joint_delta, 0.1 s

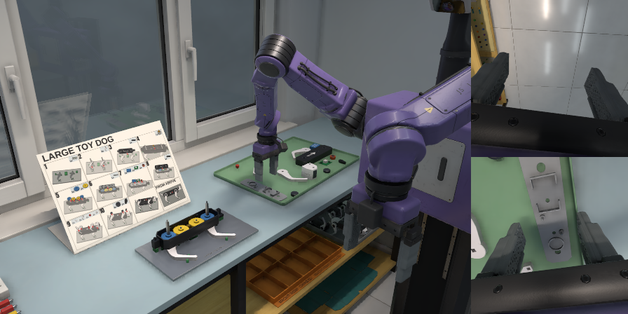R joints 133 18 -71 132 85 -48 -39, 136 -541 793, 0 1 -100, 99 12 0, 64. L joints 161 1 16 97 15 -77 39, 492 150 1017, 0 0 -100, 0 100 0, 94. Torso joints 658. Base. Camera 1026 476 1461, -54 -73 -41, -80 60 -1

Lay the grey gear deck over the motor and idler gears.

R497507504498505508492500 L500499500500500500501500 B500500500
